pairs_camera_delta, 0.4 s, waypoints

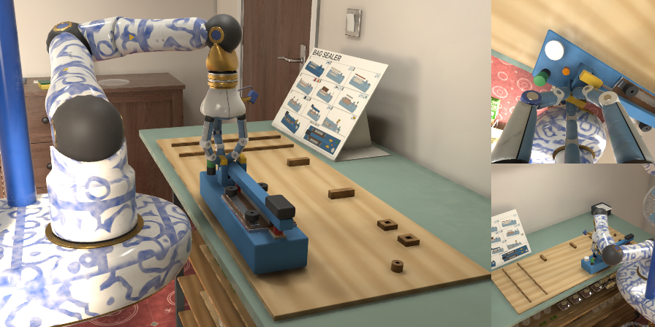R -47 -12 1105, -1 95 31, 31 30 -90, 8, tips 0 -13 144, 8 3 143, -14 5 143. Base. Camera 470, 2 -95 -32

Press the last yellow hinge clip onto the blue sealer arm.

position x=+0 y=-2 z=-1 rotation rx=-0.2 ry=+0.1 rz=+0.1 grip=-4 thumb thumb_x=+0 thumb_y=+11 thumb_z=-6 index index_x=-16 index_y=-8 index_z=-11 middle middle_x=+16 middle_y=-7 middle_z=-9 | base forward=+0 left=+0 turn_left=+0.0
